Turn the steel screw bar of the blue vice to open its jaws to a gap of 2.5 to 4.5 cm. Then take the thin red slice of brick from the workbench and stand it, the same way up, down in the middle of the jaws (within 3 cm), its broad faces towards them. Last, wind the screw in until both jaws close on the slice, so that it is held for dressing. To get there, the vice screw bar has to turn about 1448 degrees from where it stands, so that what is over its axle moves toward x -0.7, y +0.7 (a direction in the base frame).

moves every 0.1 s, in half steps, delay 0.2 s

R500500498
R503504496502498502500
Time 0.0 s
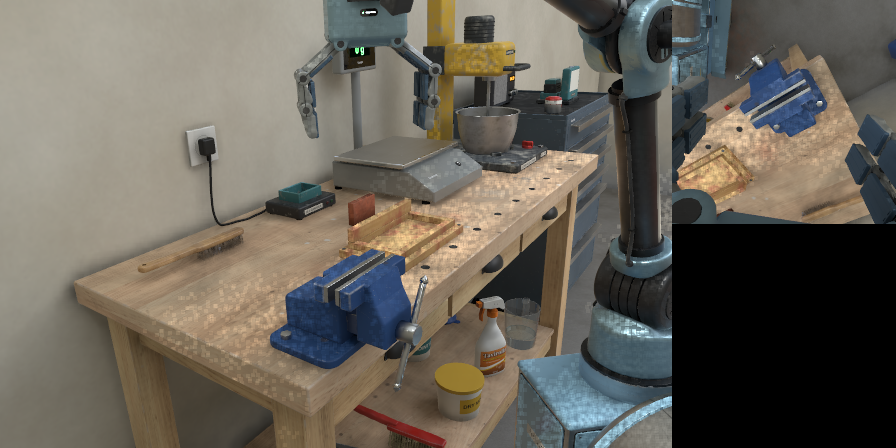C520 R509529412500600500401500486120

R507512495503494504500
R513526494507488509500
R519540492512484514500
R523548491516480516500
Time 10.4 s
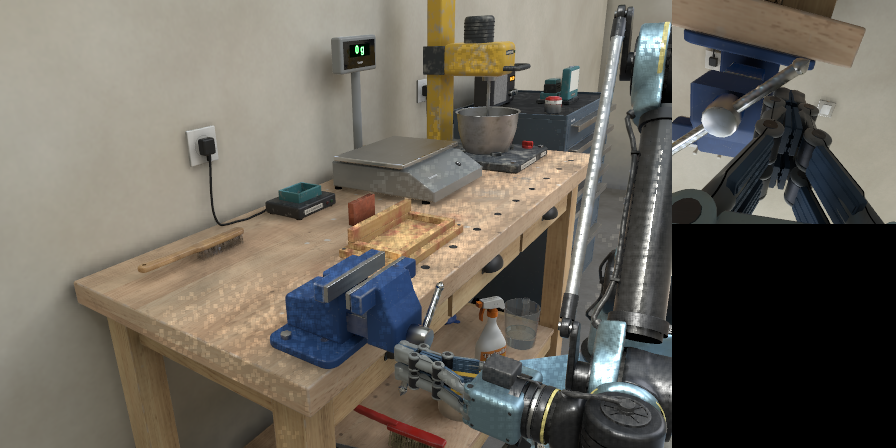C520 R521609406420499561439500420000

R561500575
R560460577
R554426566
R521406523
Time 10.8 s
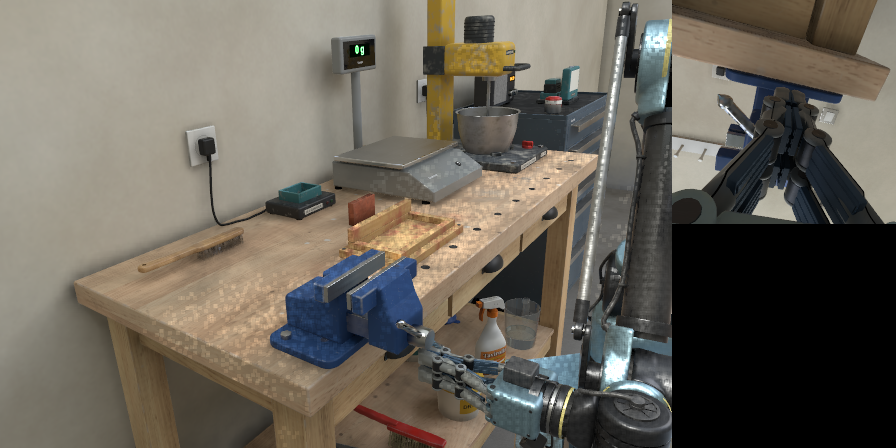C520 R533611421420500559441501420000

R497398490
R471416458
R454442433
R444480420
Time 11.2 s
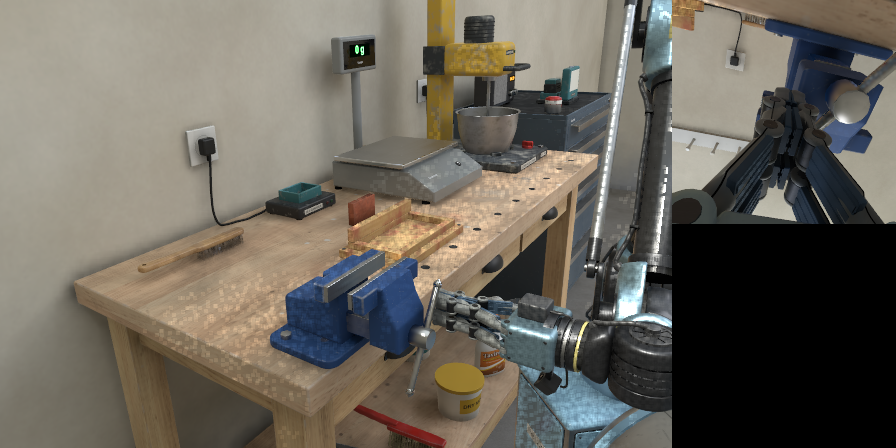C520 R533592421420501561439500420000

R444514420
R447554424
R466584451
R492596487
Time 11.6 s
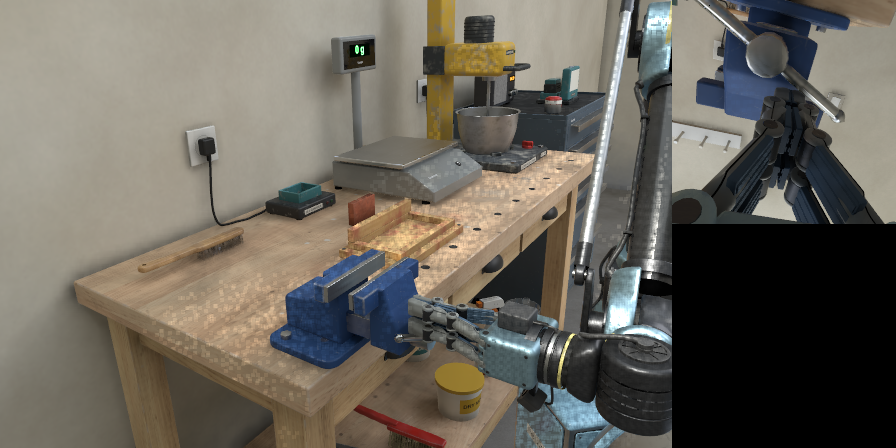C520 R522594406421500561439500421000

R516598518
R540574550
R554544566
R557506570
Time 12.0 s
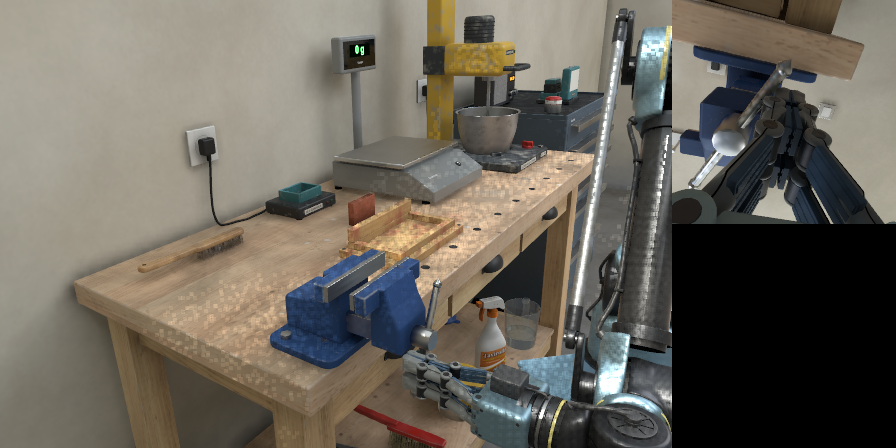C520 R525612409420499560440500420000

R557480572
R543468556
R521472523
R509484507
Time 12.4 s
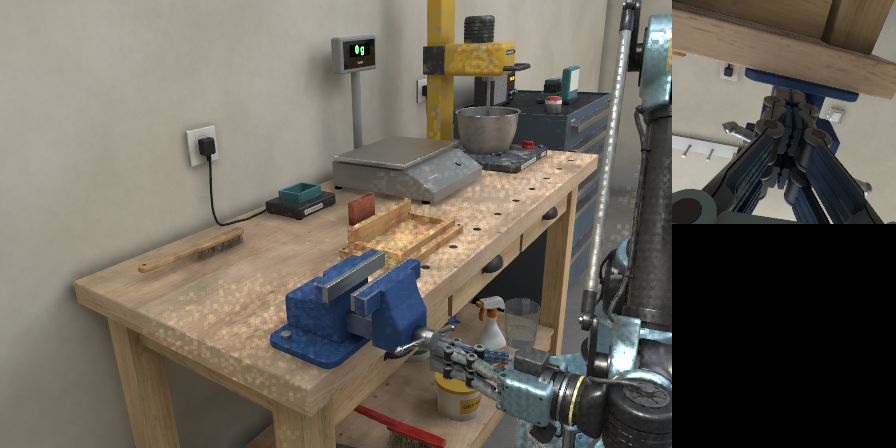C520 R535610422420500560440500420000

hold
hold
hold
R505498491498500498500
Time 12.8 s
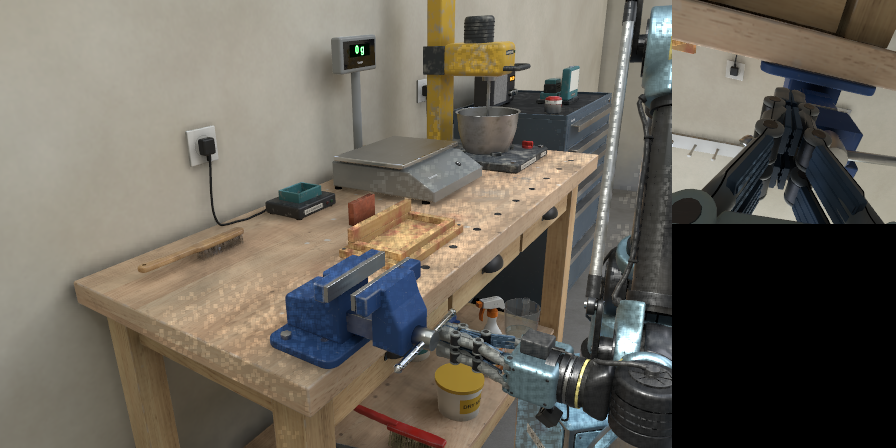C520 R536609423420500560440500420000

R515496482495500493500
R526488471488500484500
R532478468483500478500
R527458481481500473500
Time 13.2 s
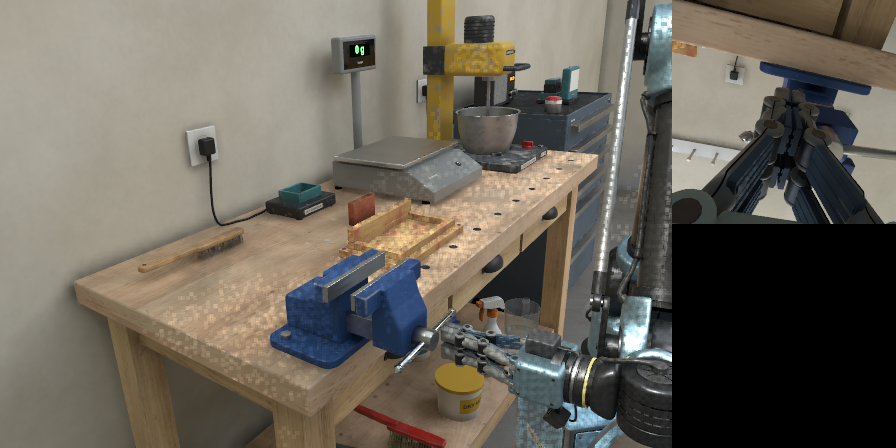C520 R539607420421508560439500420000

R517440496479500473500
R511432510478500471500
R508430515478500471500
R503428525481498475500
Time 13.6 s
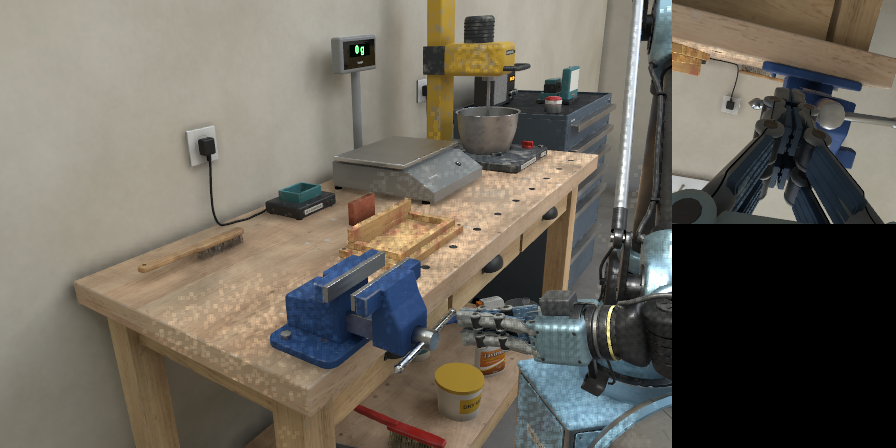C520 R544596418426534557439500421000

R498428534485498480500
R493426550486500482500
R490426563486500482500
R488432575486500482500
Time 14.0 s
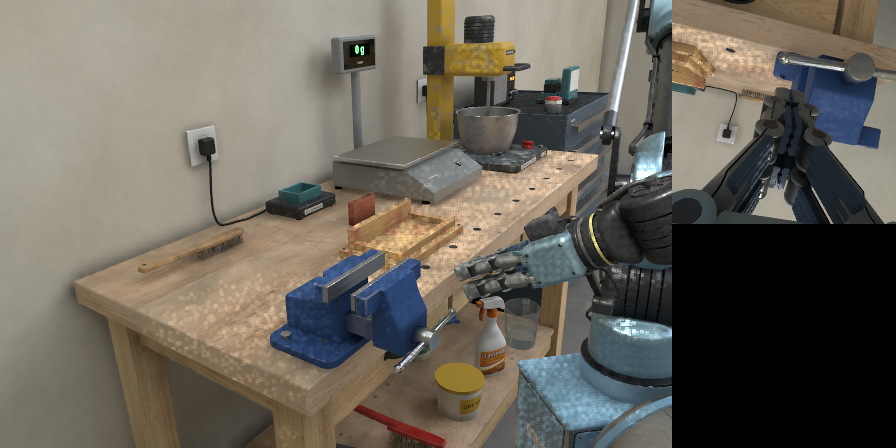C520 R544580426434554551439500421000

R487440581486500484540
R486454589491498489540
R485468597499498496540
R485484601500500500540
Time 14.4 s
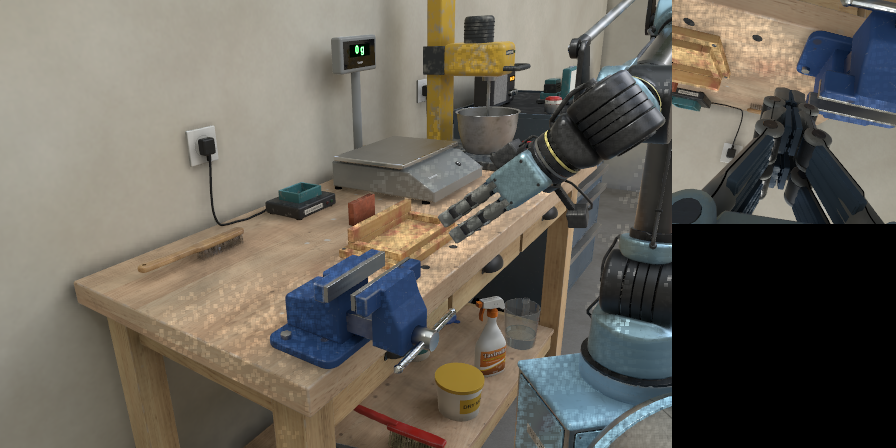C520 R541567444441568545439500420009

R485494601502500502540
R485498601502500502540
R485500601502500500540
R484500603502500500537
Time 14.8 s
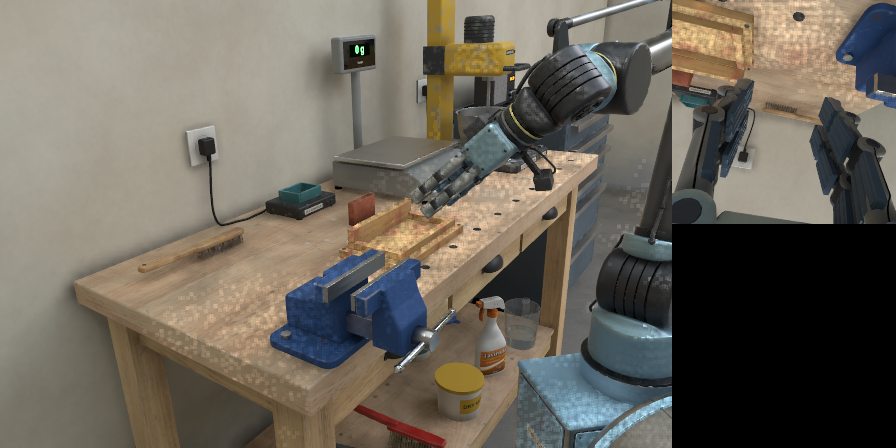C520 R537565467442569544440500420083

R484500603
R487500601
R487500601502500500500
R484500603
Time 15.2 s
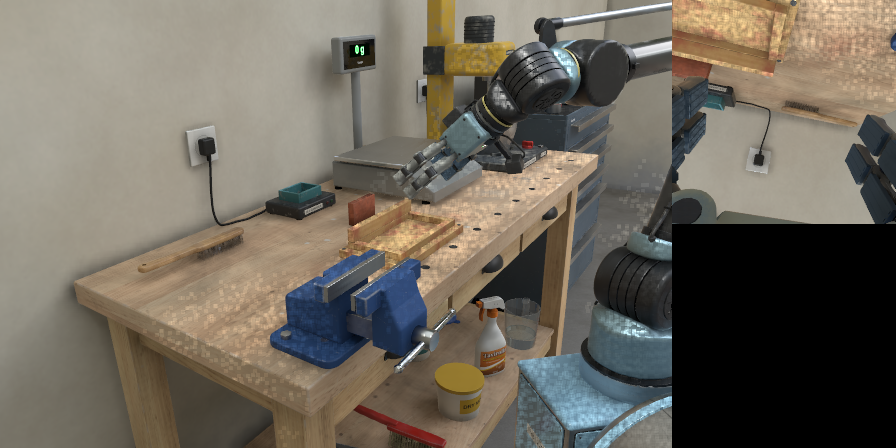C520 R534565490442569543440500420120

R484504603502500500500
R485510601
R485516601502500500500
R485522601
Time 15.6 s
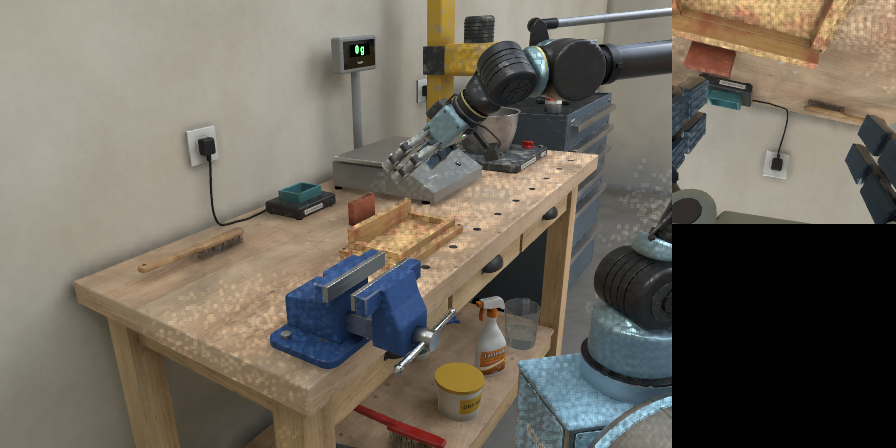C520 R531567512442570542441500420120

R487526601502500500500
R487534597
R485540595502500498500
R486544593
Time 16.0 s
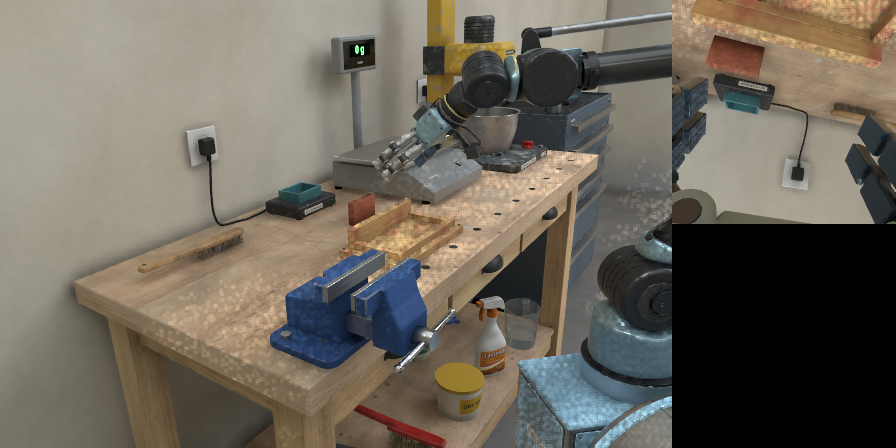C520 R528572535442570541441499419120

R486546589
R490544577500502498500
R492536563
R494524542
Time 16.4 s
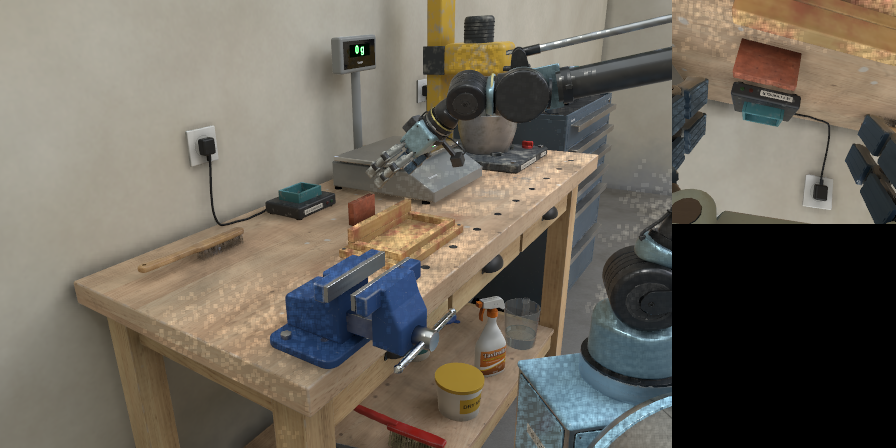C520 R525582554442571541442499419120

R497516524
R497508510
hold
hold
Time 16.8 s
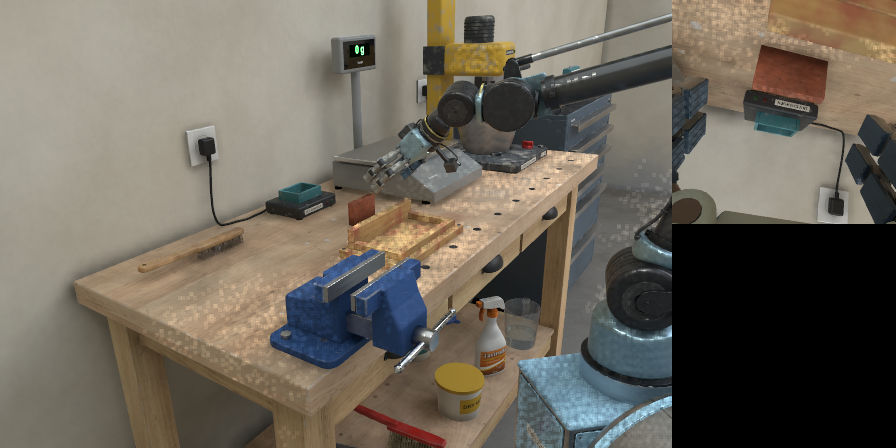C520 R524586561443571541441500419120

hold
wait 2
R499496496
hold
hold
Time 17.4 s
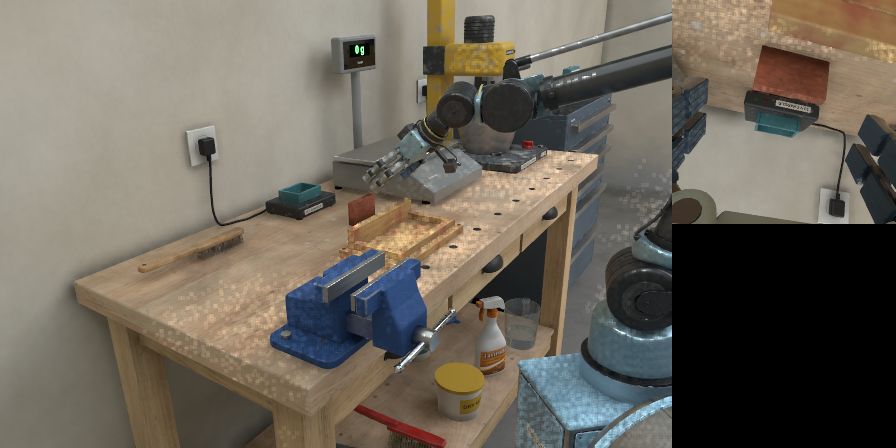C520 R524586561443571542441500419120

hold
R492502501500500500493
R481508506
R466516514
R455520520
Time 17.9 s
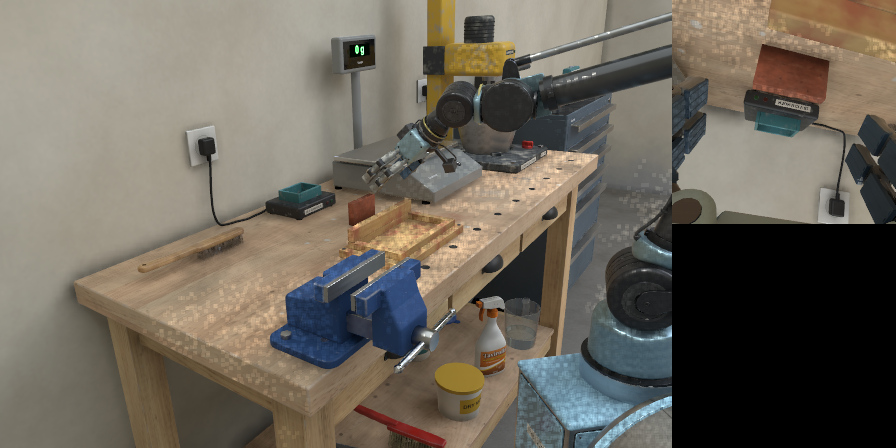C520 R523586561443571541441500419117

R457520522
R463520519
R470520516
R472518514
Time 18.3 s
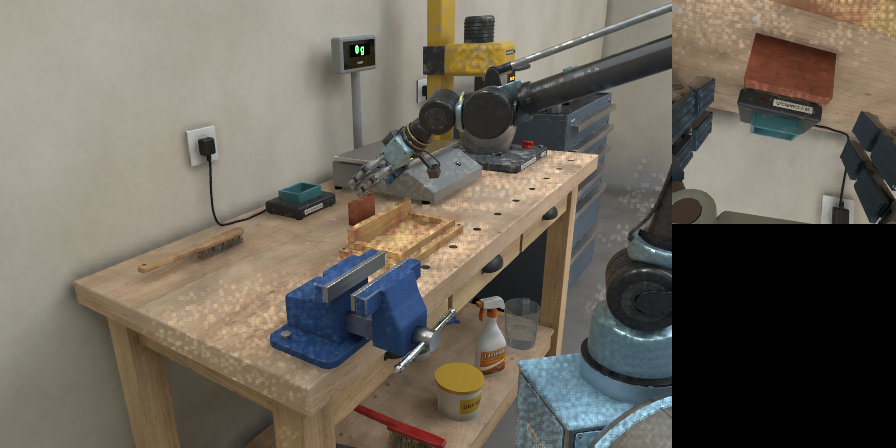C520 R514591566443571541441500419113

R478514513
R485512510
R492506503
hold
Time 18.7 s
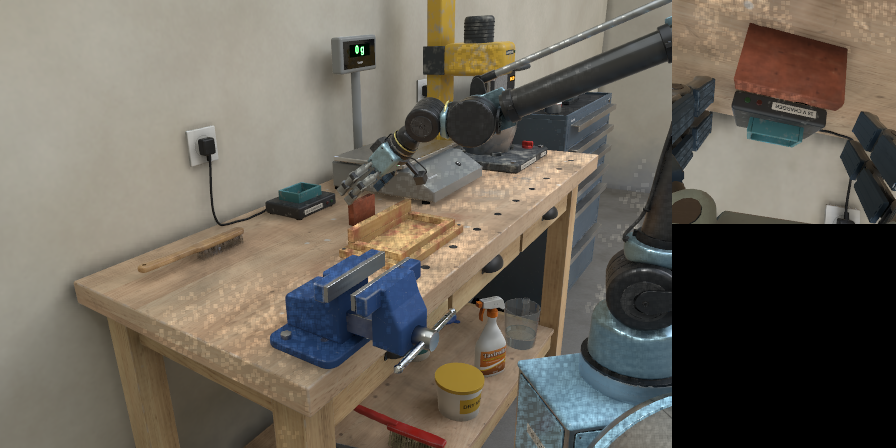C520 R508595570443571541441500419113

hold
R501498496500500500460
R500498498500500500460
R500498498500500500460
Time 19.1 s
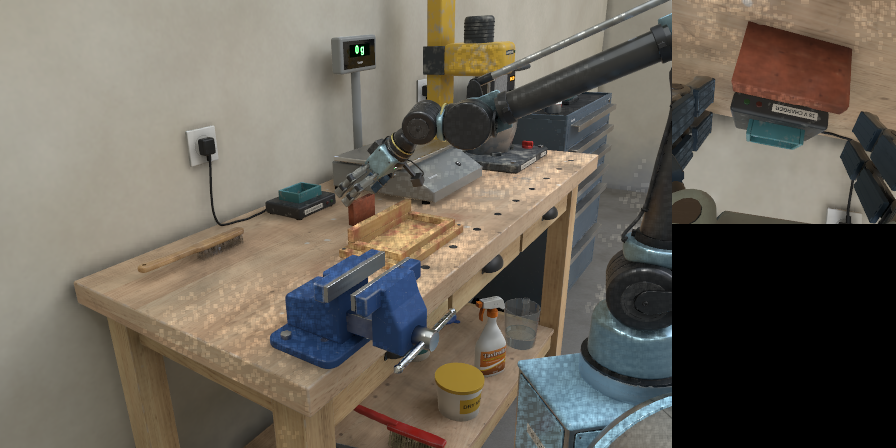C520 R508596570443571541441500419112

R498498498500500500469
hold
hold
hold
hold
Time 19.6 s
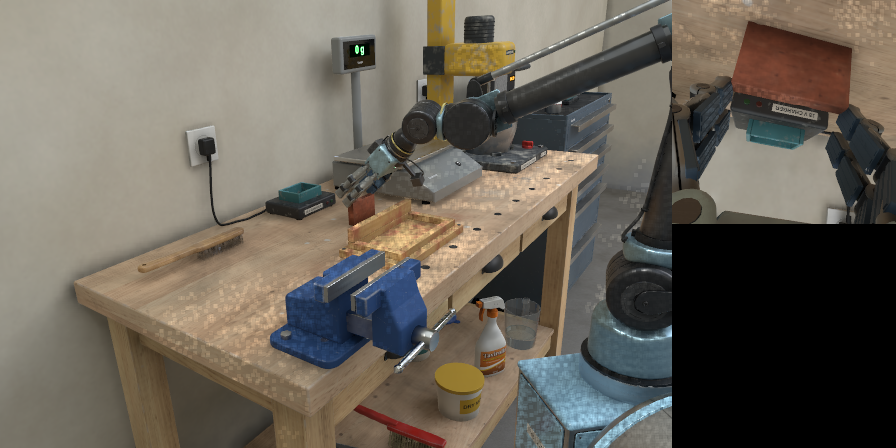C520 R508595570443571541441500419089

R501488494
R499476490
R500454484
R501434478
R500414468
R500404458
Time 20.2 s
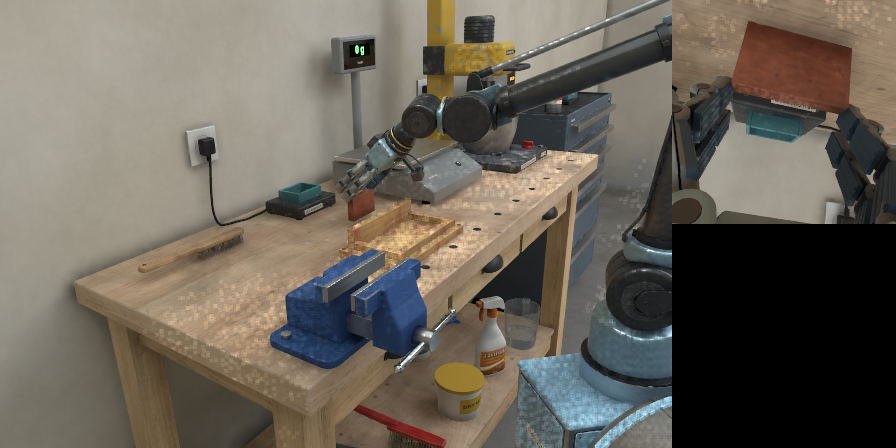C520 R508589568443571541441500419089

R499406445
R499416433
R499428419
R498442407
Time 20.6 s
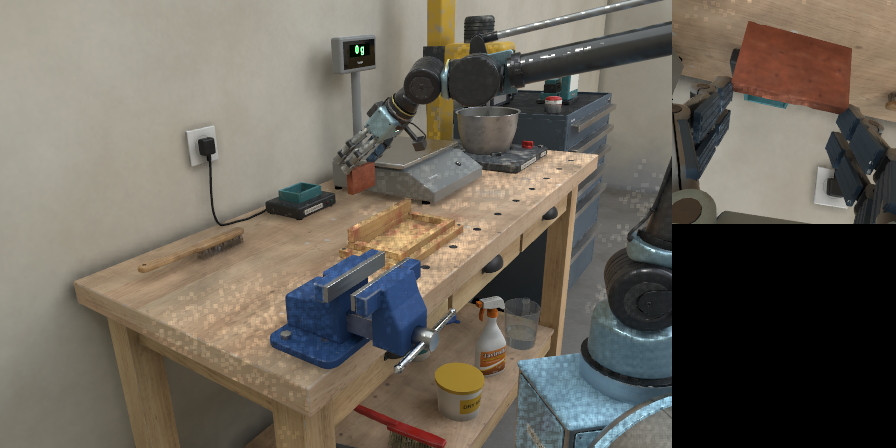C520 R508569559443571541441500419089

R497460399500500500500
R498476393
R499490389500500500500
R499498387
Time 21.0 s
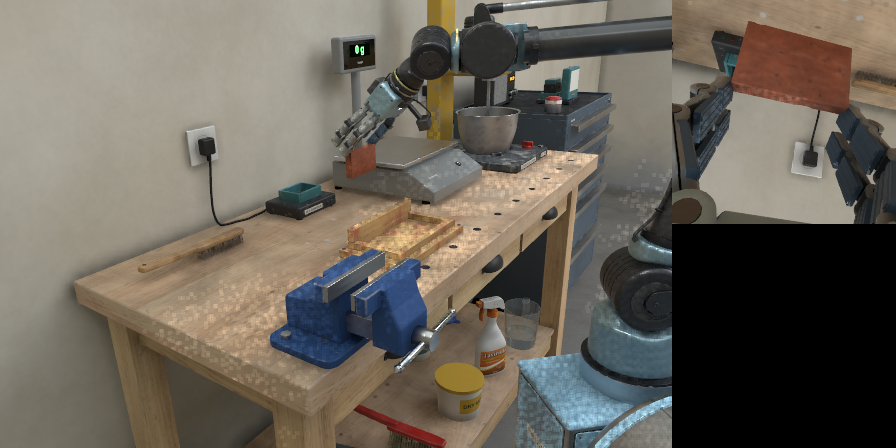C520 R508558539443571542440500420089

R499502387
R499502389
R499502389498500500500
R499502387
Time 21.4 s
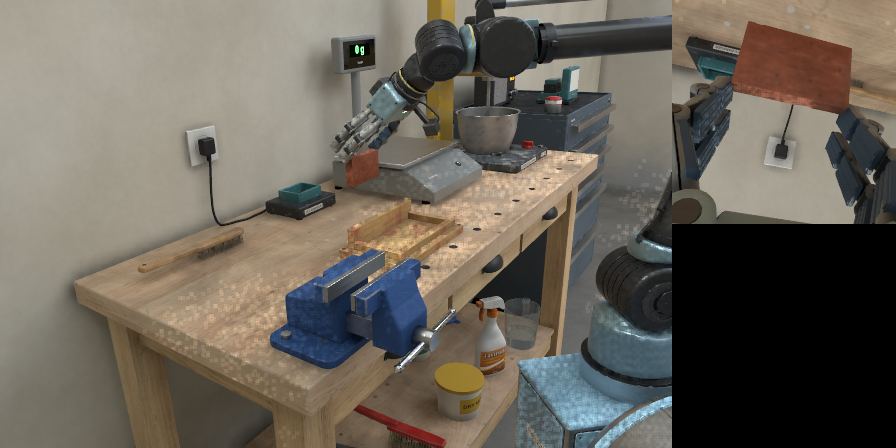C520 R508557515443570543440501420089

R499502387
R499502389
R499504389
R499504389
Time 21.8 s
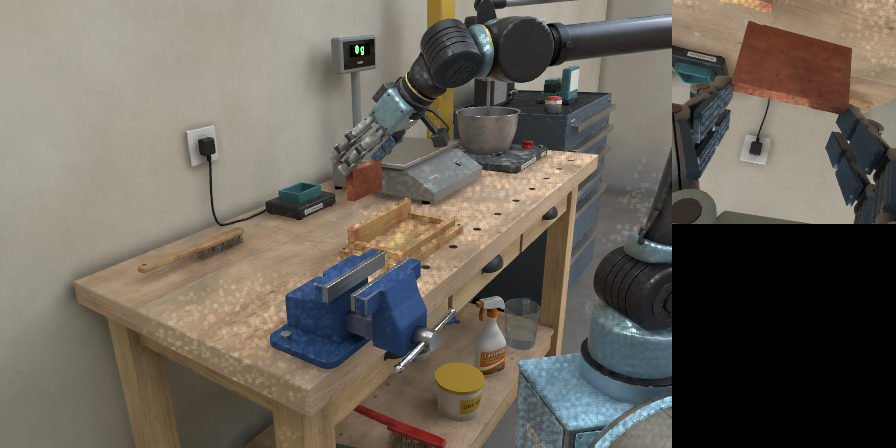C520 R508557492443570543440500420089

R497502389
R499502389
R499502389
R499504389
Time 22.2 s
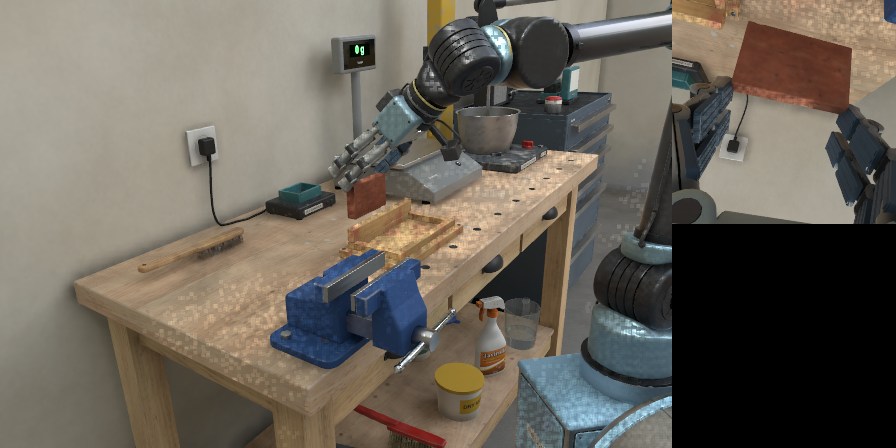C520 R508557468443570543440500420089

R497506389
R498510393
R498514405498502498500
R498514421
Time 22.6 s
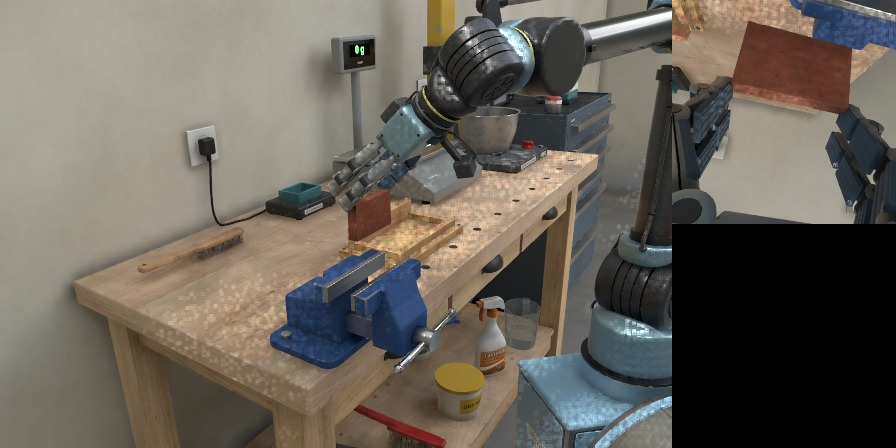C520 R508557445443570543440500420089

R497512445
R498510467500498500500
R500506486
hold
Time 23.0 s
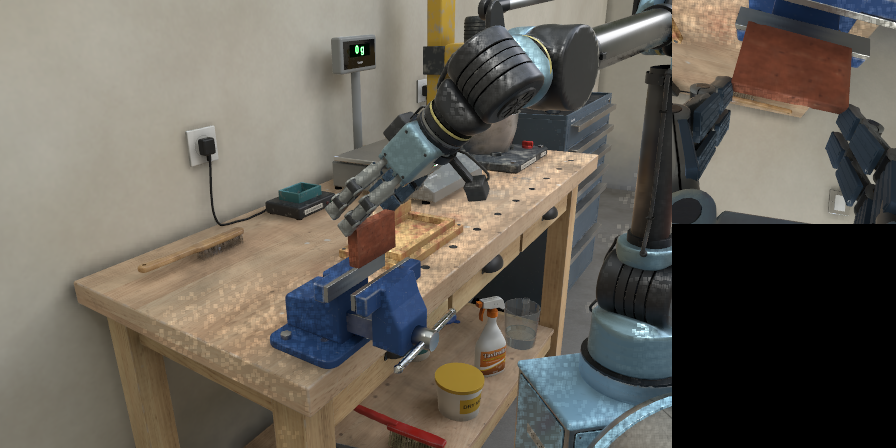C520 R508560430444571543439500421089

hold
hold
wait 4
R498506500
R496516503
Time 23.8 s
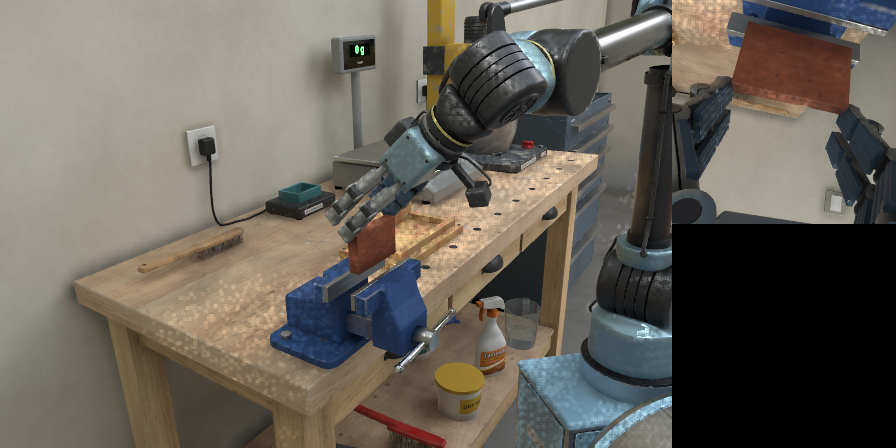C520 R508560429444571543439500420089

R496528503
R496540501
R498546500
R500548498
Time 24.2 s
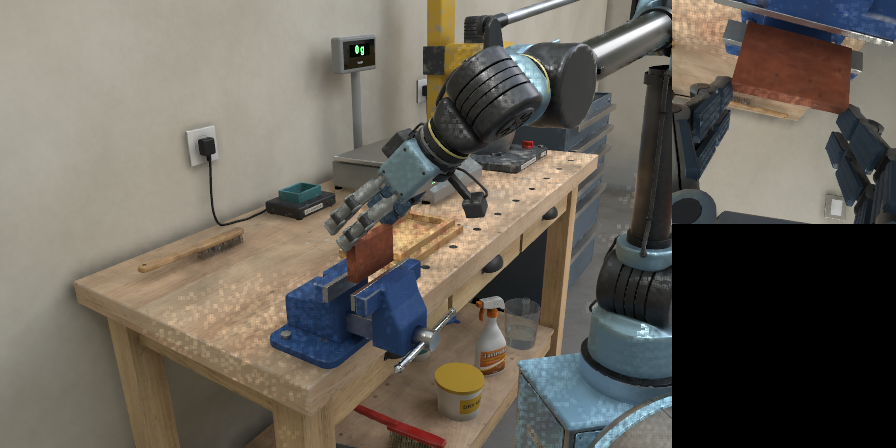C520 R507567430443570543440500420089

R502546498
R500540498
R500530498
R500520498
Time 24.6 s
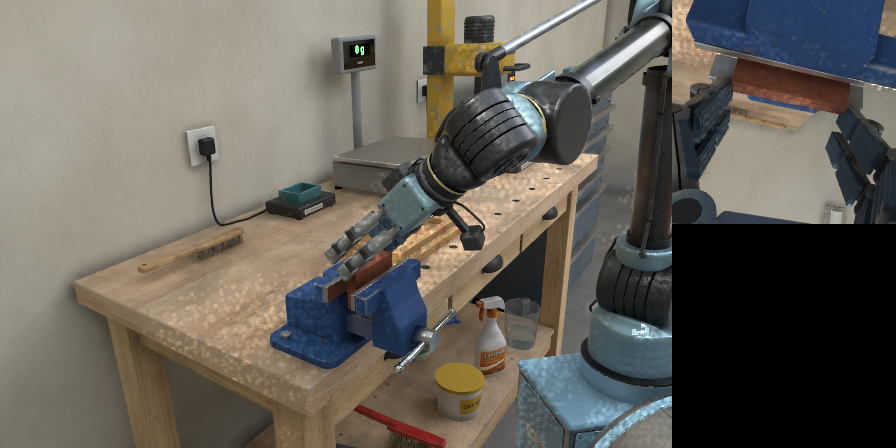C520 R507577431443570543440500420089

R501512496
R501506496
hold
R500504498
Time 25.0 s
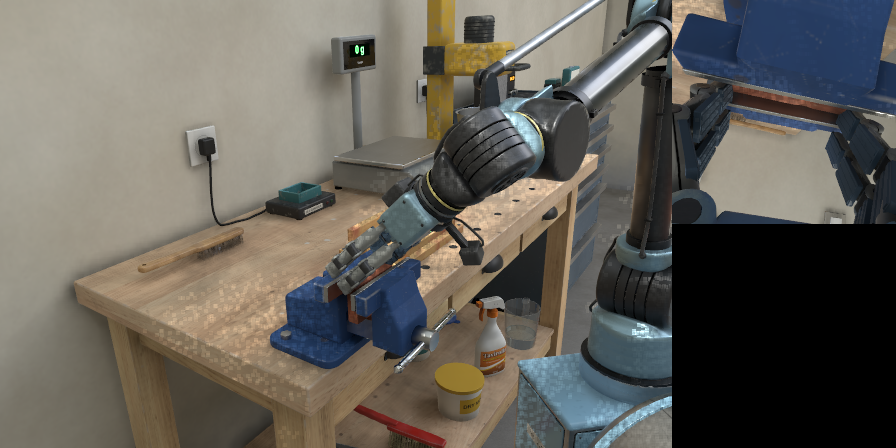C520 R507580431443570543439500420089

hold
hold
R500498498500500500500
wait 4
R500500498500500500516
hold
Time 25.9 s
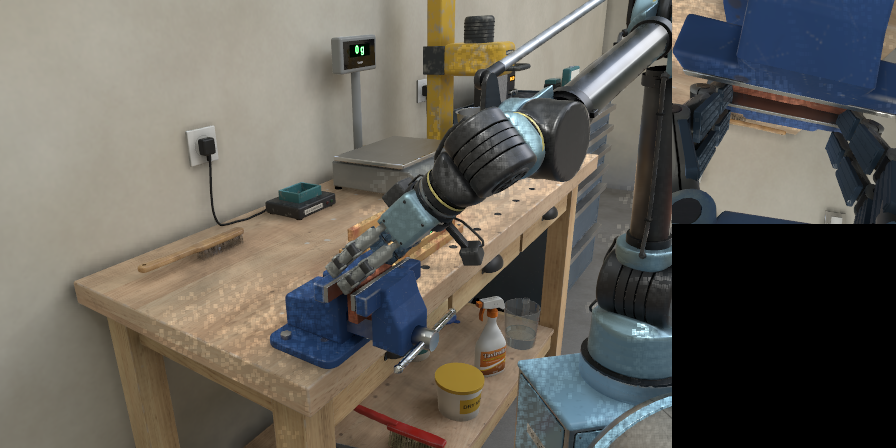C520 R507580431443570543439500420089

hold
hold
R501498496
R503488494
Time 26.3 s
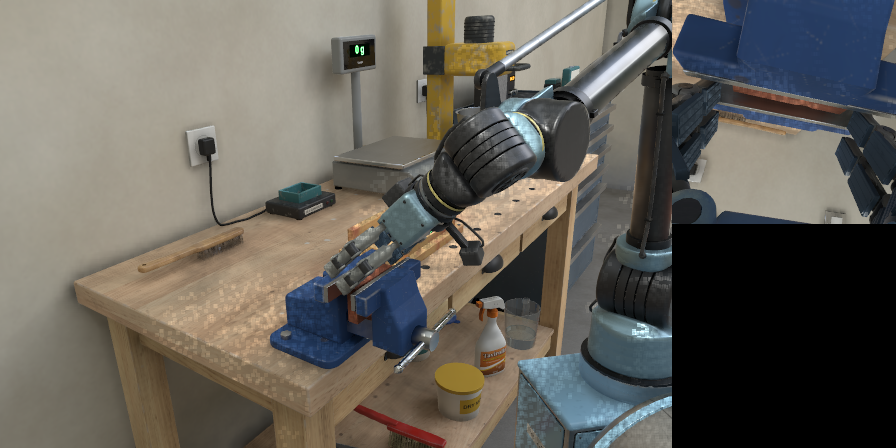C520 R507580431443570543439500420105

R507476491
R516460484
R523450477504500503460
R529460465510500513460
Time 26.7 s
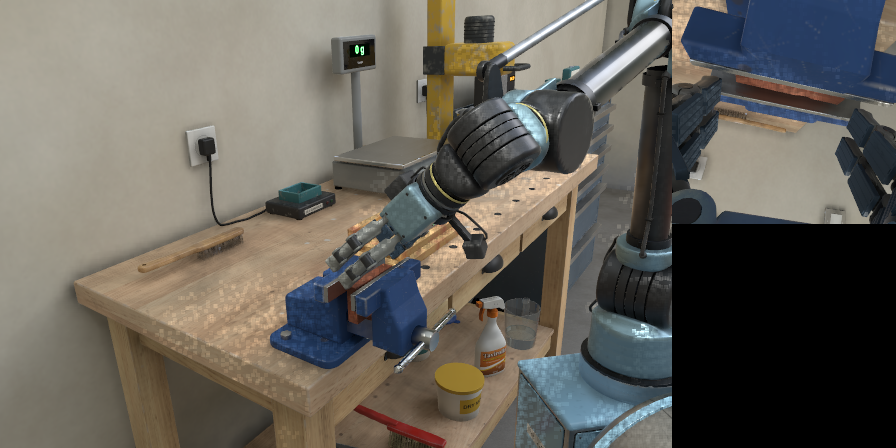C520 R508575429443570543439500420105

R534478458519500525460
R539490453522500529460
R543496451522500529460
R541502451522500529460
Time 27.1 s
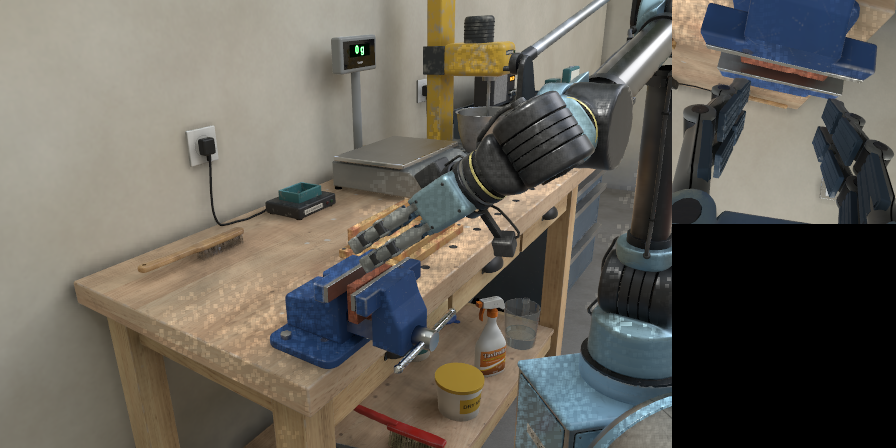C520 R516569421434556550440500420052

R538508455522500529460
R533520466523502527500
R527532479523502527500
R521546491523500527500
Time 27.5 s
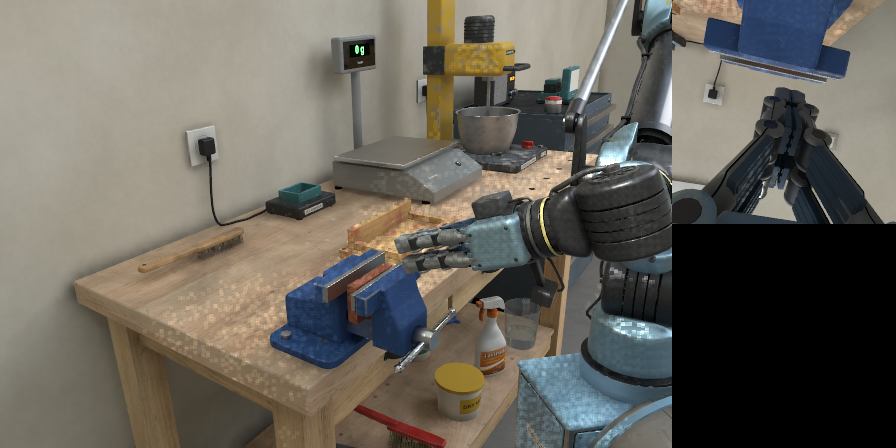C520 R524571412424531558440500420000

R520554503521500527500
R520556513517500524500
R523556523514502518500
R531554540507502509500
